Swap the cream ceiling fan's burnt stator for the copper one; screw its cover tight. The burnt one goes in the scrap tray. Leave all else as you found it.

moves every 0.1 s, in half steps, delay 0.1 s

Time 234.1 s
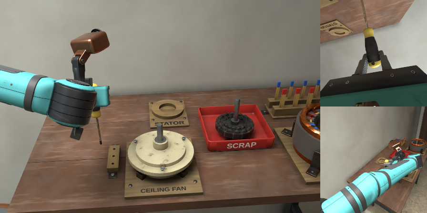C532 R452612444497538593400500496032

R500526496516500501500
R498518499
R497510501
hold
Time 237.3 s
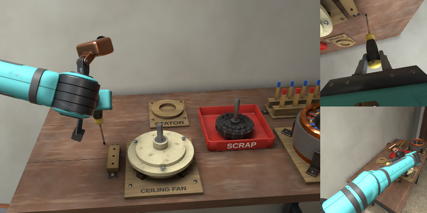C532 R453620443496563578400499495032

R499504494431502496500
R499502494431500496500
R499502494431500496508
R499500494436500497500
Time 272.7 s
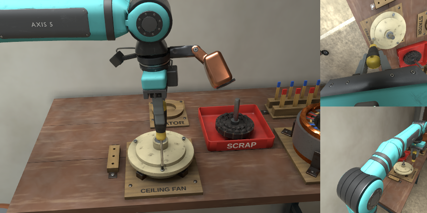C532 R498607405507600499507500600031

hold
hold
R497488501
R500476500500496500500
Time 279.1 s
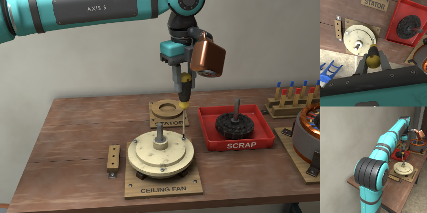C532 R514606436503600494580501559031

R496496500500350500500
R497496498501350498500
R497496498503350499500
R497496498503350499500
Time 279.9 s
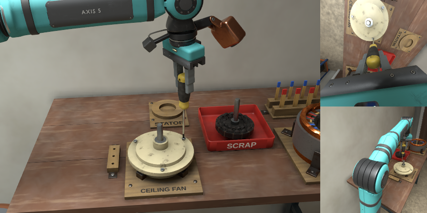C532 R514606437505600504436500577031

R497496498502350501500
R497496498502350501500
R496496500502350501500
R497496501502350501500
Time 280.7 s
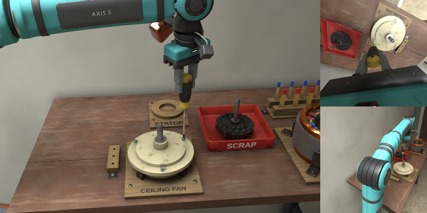C532 R514606437496600505428500431031

hold
hold
hold
hold
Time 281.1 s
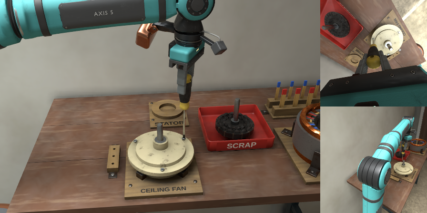C532 R513607436495600503455500411031

R498502499499546502500
R498502499499592502500
R498502499500632500500
R497502498500646500500
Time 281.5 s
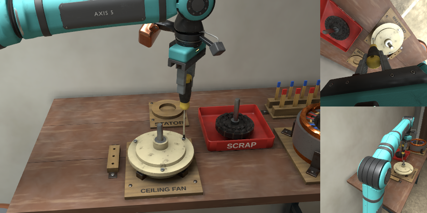C532 R514607437495600504441500419031

R497502498500652500500
R497502498500652500500
R497502498500652500500
R496502500500652500500
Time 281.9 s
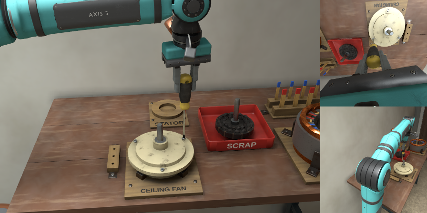C532 R514607437499600507401500485031

R496502500500652500500
R497502501500654500500
R498502499502654501500
R498502499502654501500
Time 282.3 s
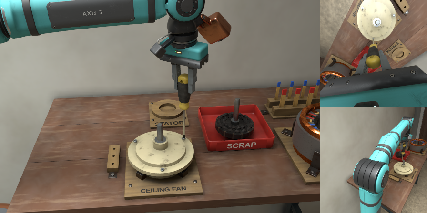C532 R514607437505600505421501562031

R497502498502652501500
R496502500500652500500
R496502500500652500500
R497502501500652500500
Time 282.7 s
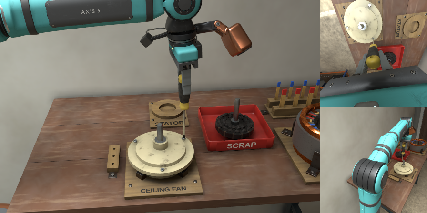C532 R514607436507600500492500600031

R497502501500652500500
R498502499500652500500
R498502499500654500500
R498502499500654500500
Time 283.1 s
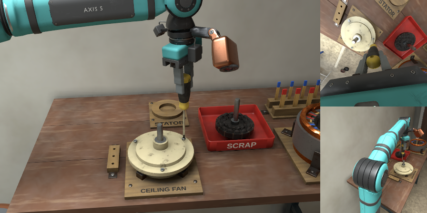C532 R514607436505600495567501575031

R498502499500654500500
R497502498500652500500
R497502498500652500500
R497500498500650500500
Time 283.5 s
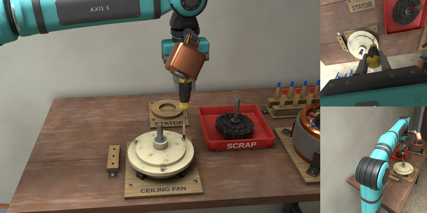C532 R514607436500600493600500502031

R498498499500616500500
R498494499
R497492498500496500500
R497492498500430500500
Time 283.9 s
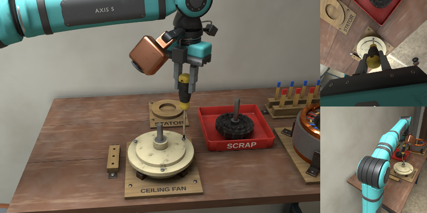C532 R514607436495600494580500440031

R497492498501382498500
R497494498501360498500
R498496499501352498500
R497498501500352500500
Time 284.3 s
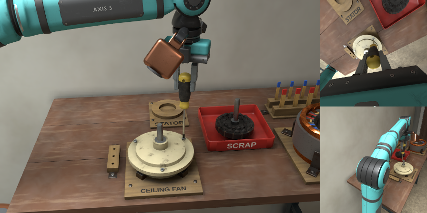C532 R514606436498600494598501483031

R497498501500350500500
R498498499501350498500
R498496499501350498500
R497496498501350498500
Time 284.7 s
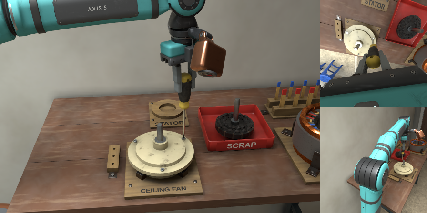C532 R514606436503600494580501560031

R497496498501350498500
R497496498501350498500
R498496499503350499500
R497496501502350501500
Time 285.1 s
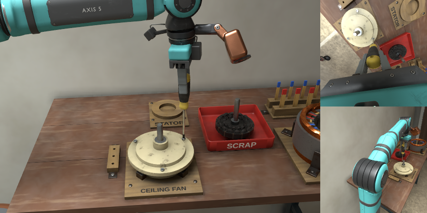C532 R514606436506600498512501599031

R497496501502350501500
R497496501500350500500
R497496498503350499500
R497496498502350501500
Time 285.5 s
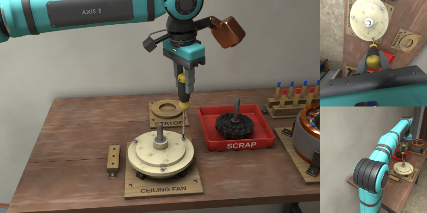C532 R514606437505600504436500576031

R497498498502350501500
R498498499500350500500
R497498498500350500500
R497496498502350501500
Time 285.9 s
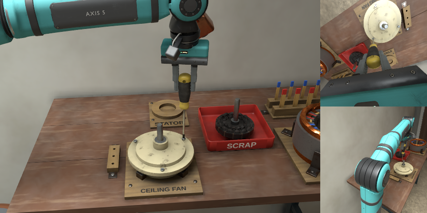C532 R514606437501600506400500505031

R497498498502350501500
R498504499501352503500
R498504499500408500500
R497504501500494500500
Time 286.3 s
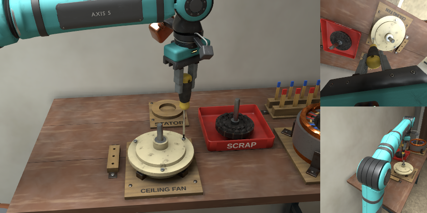C532 R514606436496600505428501431031

R497502498500578500500
R497502498500626500500
R498502499500646500500
R498502499500650500500
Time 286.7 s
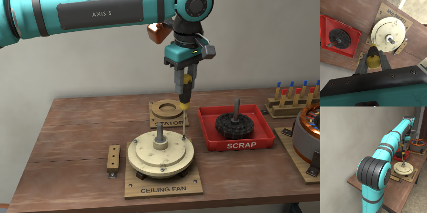C532 R514607437497600506419500441031

R498502499500652500500
R497502498500652500500
R497502498500654500500
R496502500500654500500
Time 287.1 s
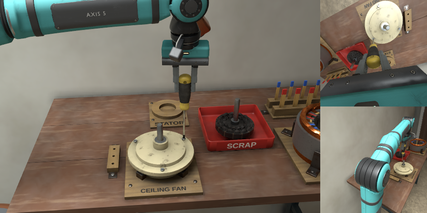C532 R514607436502600506402500518031

R497502501500652500500
R498502499500652500500
R498502499502652501500
R497502498502652501500
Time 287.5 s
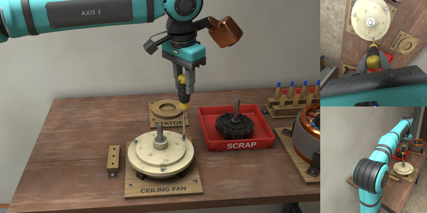C532 R514607437506600503445501584031

R496502500500652500500
R496502500500652500500
R497502501500654500500
R498502499502654501500
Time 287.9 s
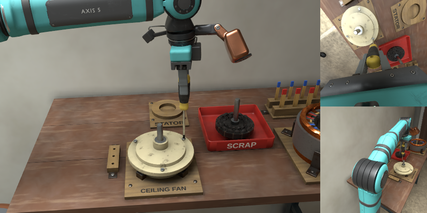C532 R514607436507600498523501597031

R498502499500654500500
R498502499500652500500
R497502501500652500500
R497502501500652500500
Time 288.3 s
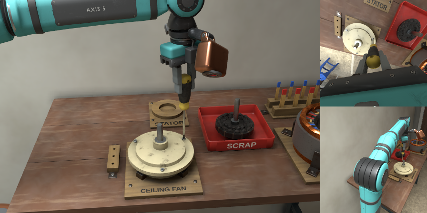C532 R514607436503600494587501549031

R498502499500652500500
R497502498500652500500
R497502498500632500500
R497502498501590498500
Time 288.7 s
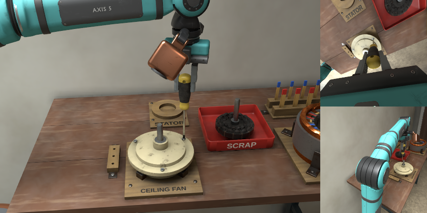C532 R514607436497600493596500471031

hold
R498502499500518500500
hold
hold
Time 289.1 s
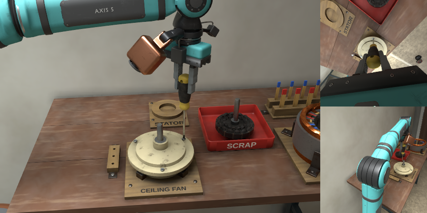C532 R513607436496600495578500437031

hold
R497496498
R497494498500494500500
R497492498500456500500
R497492498501412498500
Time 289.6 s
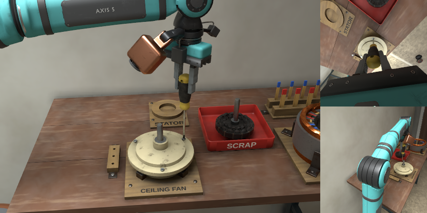C532 R514607437495600494578500438031

R497494498501376498500
R497496498501358498500
R498496499500352500500
R498496499500350500500
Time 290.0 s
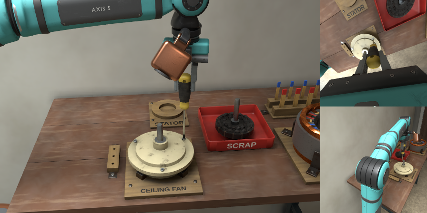C532 R513607436499600493600500497031

R498496499500350500500
R498496499501350498500
R497496498501350498500
R498496499501350498500
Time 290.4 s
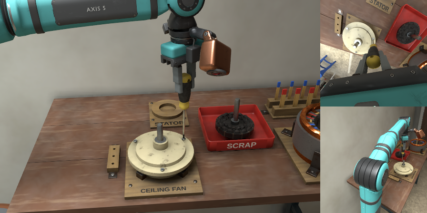C532 R514606436504600495571501571031

R496496500501350498500
R498496499501352498500
R496496500501352498500
R498496499502350501500
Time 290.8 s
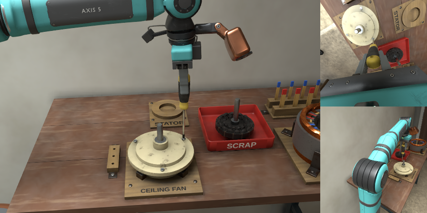C532 R514606436507600500498501600031

R498498499502350501500
R498498499502350501500
R497498498502350501500
R496496500502350501500
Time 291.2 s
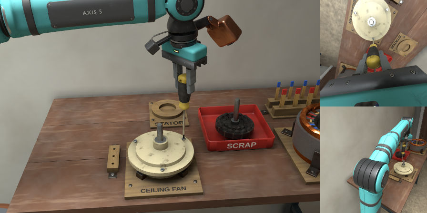C532 R514607437504600504426500567031

R496496500502350501500
R497496498500350500500
R497496498500350500500
R497496498500350500500
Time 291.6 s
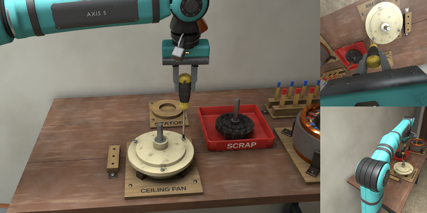C532 R513606437500600506400500491031

R498500499502350501500
R498504499501356503500
R498506499501424503500
R498504499500512500500
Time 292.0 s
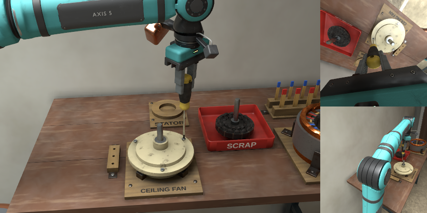C532 R514607436495600505437500422031

R497502498500592500500
R497502498500632500500
R497502498500646500500
R497502501500650500500
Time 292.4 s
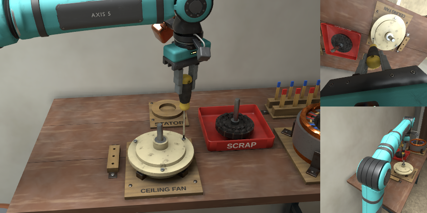C532 R514607436497600506412501453031

R497502501500652500500
R498502499500652500500
R497502498500654500500
R497502498500654500500
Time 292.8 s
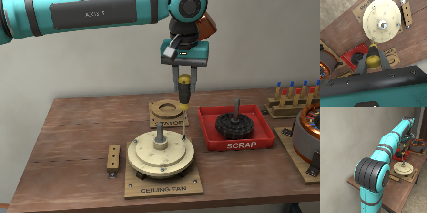C532 R514607437503600506405501531031

R497502498500654500500
R497502498500652500500
R497502498500652500500
R497502501500652500500
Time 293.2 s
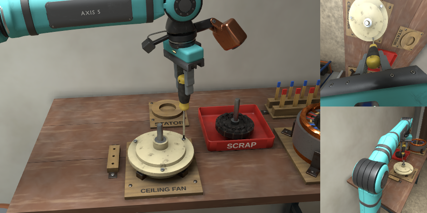C532 R514607436507600502458501591031

R497502501500652500500
R497502501500652500500
R498502499500652500500
R498502499502654501500
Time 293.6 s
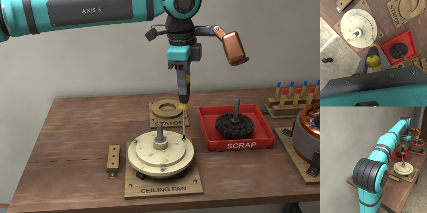C532 R514607436506600497537501593031

R498502499502654501500
R497502498501654498500
R496502500501652498500
R496502500500652500500
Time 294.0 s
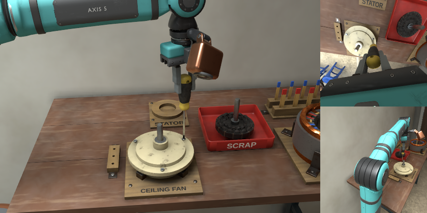C532 R514607436502600493593500536031

R498502499500652500500
R498502499500652500500
R498498499500624500500
R498494499500580500500
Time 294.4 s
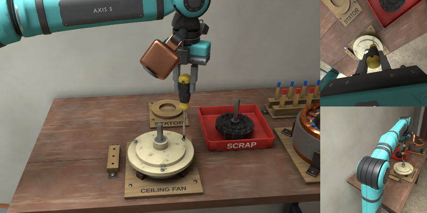C532 R513607436497600494590500457031

R498492499500510500500
R497492498501442498500
R497492498501390498500
R497494498501364498500
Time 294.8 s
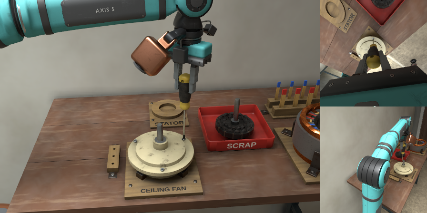C532 R514607436496600494588501453031

R498496499500354500500
R498498499500352500500
R498498499501350498500
R498496499501350498500
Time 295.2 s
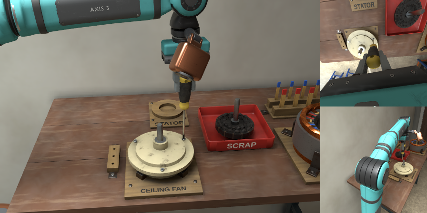C532 R514607436501600493596501529031

R496496500501350498500
R496496500501350498500
R496496500501350498500
R498496499501350498500
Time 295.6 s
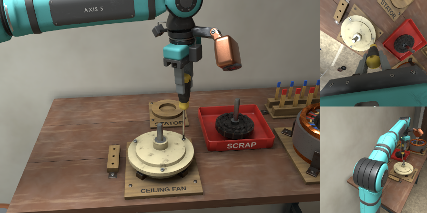C532 R514607436506600496545501589031

R498496499501350498500
R498498499500350500500
R498498499500350500500
R498498499502350501500
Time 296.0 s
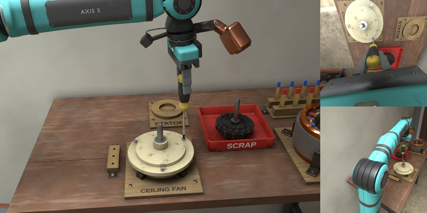C532 R514607436507600502465501594031

R498496499502350501500
R497496498502350501500
R496496500502350501500
R497496498500350500500
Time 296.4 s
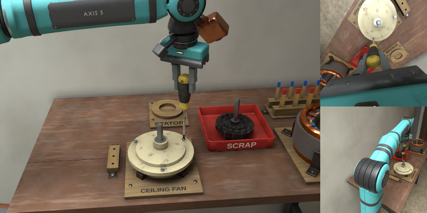C532 R514607437503600506408500539031

R497496498500350500500
R497496498500350500500
R497498498502350501500
R498502499501350503500
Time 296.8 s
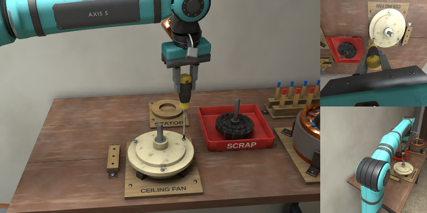C532 R513607436498600506409501460031

R498506499499372502500
R497504501499414502500
hold
hold
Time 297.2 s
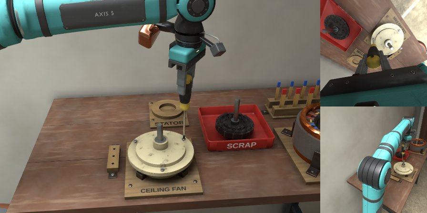C532 R514607437494600503452500412031

hold
hold
R497502498500546500500
R497502498500592500500
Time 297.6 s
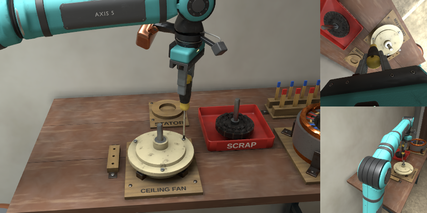C532 R514607437494600503455500411031

R497502498500630500500
R497502498500646500500
R497502498500650500500
R497502498500652500500
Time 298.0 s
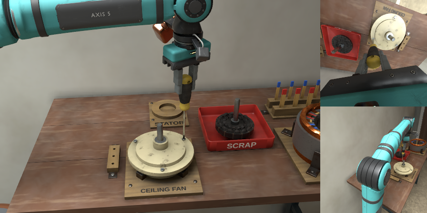C532 R514607437498600506410500456031

R498502499502652501500
R498502499502652501500
R498502499500654500500
R496502500500654500500
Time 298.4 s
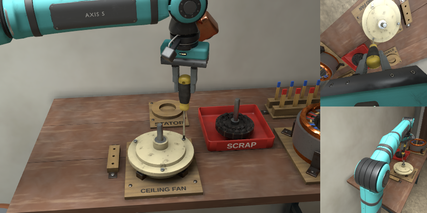C532 R514607436503600506406500535031

R496502500500654500500
R497502498500652500500
R497502498502652501500
R498502499500652500500
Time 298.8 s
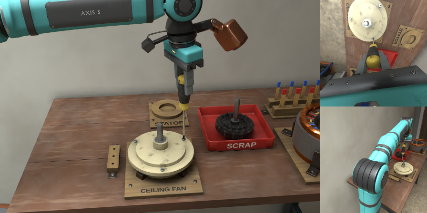C532 R514607436507600502462501592031

R496502500500652500500
R497502501500652500500
R497502501500652500500
R498502499500654500500
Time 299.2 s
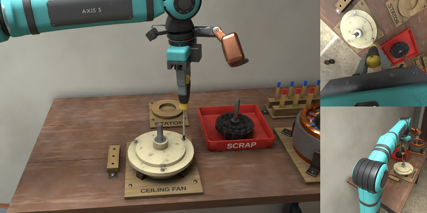C532 R514607436506600497541501591031

R498502499500654500500
R497502498501654498500
R496502500501652498500
R496502500501652498500
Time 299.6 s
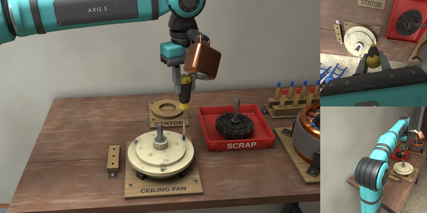C532 R514607436502600493595500532031

R498502499500652500500
R498502499500650500500
R498498499502616501500
R498494499
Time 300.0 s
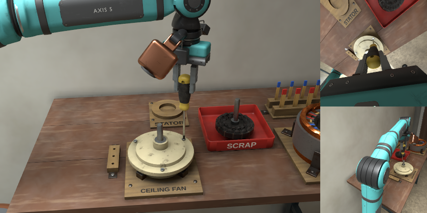C532 R513607436497600494589500454031

R497492498501496498500
R498492499501430498500
R497492498501382498500
R498496499501360498500
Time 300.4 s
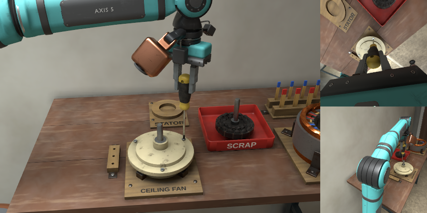C532 R513607436497600494590500456031

R498496499500354500500
R498496499500352500500
R498496499500350500500
R497498498501350498500
